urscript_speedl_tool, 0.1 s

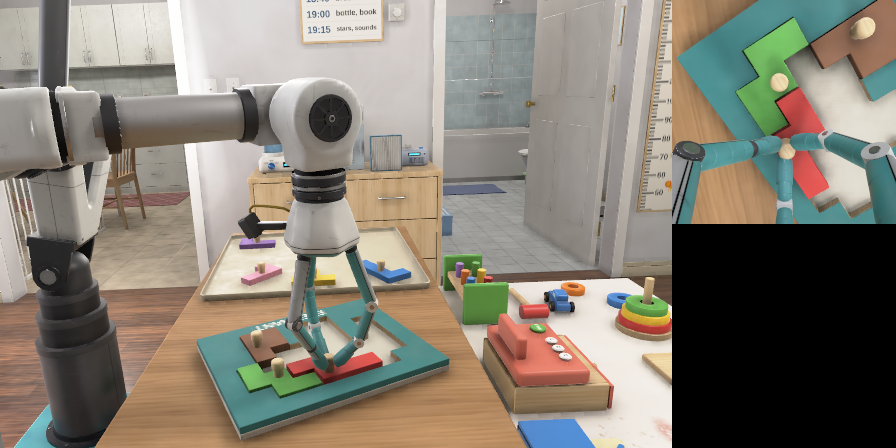R -23 320 549, 0 100 3, 58 -3 81, 10, tips 0 -9 199, 11 7 199, -11 7 199. Base. Camera 366, -1 27 96, 100 4 0

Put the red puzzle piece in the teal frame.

speedl(in_tool([-0.002, -0.001, 0.012, 0.00, 0.01, 0.04]), a=5)
rq_move(255)
set_thumb([0.000, 0.000, 0.000])
set_index([0.000, 0.000, 0.000])
set_middle([0.000, 0.000, 0.000])
set_base([0.000, 0.000, 0.00])
